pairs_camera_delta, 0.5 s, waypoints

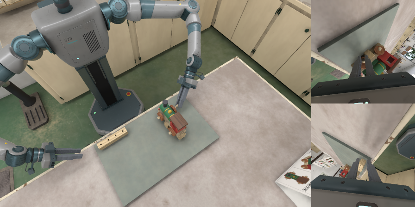R -399 261 928, 77 14 63, -51 -47 72, 30. L 138 8 1053, -31 93 19, 44 31 -84, 14. Base. Camera 1008, -3 -46 -88

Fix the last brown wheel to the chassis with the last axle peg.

R: position x=+0 y=+0 z=+0 rotation rx=+0.0 ry=+0.0 rz=+0.0 | L: position x=-10 y=+7 z=-3 rotation rx=-0.5 ry=-0.2 rz=+0.7 grip=-14 | base forward=+0 left=+0 turn_left=+0.0
